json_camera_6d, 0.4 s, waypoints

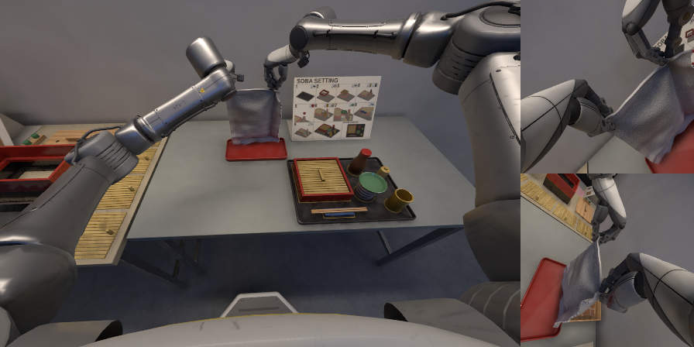R 56 -331 682, 4 41 91, -91 -35 19, 0, tips 18 44 133, 25 60 135, 6 55 133, -11 54 131. L -116 -311 683, -6 36 93, -15 92 -36, 0, tips 17 -42 135, 26 -56 136, 7 -57 136, -11 -51 131. Base. Head -3 50. Camera 1451, 0 -64 -77
{"right": {"position": [0.056, -0.331, 0.682], "rotation": [-0.403, 0.842, -0.359, -0.915, -0.355, 0.195], "gripper": 0.000, "thumb": [0.018, 0.044, 0.133], "index": [0.025, 0.060, 0.135], "middle": [0.006, 0.055, 0.133], "ring": [-0.011, 0.054, 0.131]}, "left": {"position": [-0.116, -0.311, 0.683], "rotation": [0.987, 0.159, -0.002, -0.149, 0.920, -0.362], "gripper": 0.000, "thumb": [0.017, -0.042, 0.135], "index": [0.026, -0.056, 0.136], "middle": [0.007, -0.057, 0.136], "ring": [-0.011, -0.051, 0.131]}, "base": [0.000, 0.000, 0.000], "head": [-0.051, 0.873]}

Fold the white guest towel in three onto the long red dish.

{"right": {"position": [0.058, -0.306, 0.670], "rotation": [-0.398, 0.839, -0.372, -0.917, -0.350, 0.190], "gripper": 0.000, "thumb": [0.018, 0.058, 0.128], "index": [0.023, 0.049, 0.131], "middle": [0.006, 0.055, 0.133], "ring": [-0.011, 0.054, 0.131]}, "left": {"position": [-0.113, -0.287, 0.672], "rotation": [0.987, 0.159, 0.001, -0.149, 0.926, -0.348], "gripper": 0.000, "thumb": [0.019, -0.064, 0.127], "index": [0.022, -0.044, 0.131], "middle": [0.006, -0.050, 0.133], "ring": [-0.011, -0.052, 0.131]}, "base": [0.000, 0.000, 0.001], "head": [-0.050, 0.873]}
